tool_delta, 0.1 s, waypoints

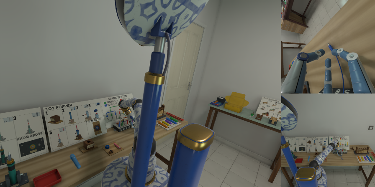R 68 649 1136, 68 69 -26, -64 73 25, 23, tips 0 -19 147, 17 10 147, -17 10 147. Base. Camera 711, 4 29 96, 99 -13 0

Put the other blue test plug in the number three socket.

R500501512500500501501t500499499i500500500m500500500 B500500500
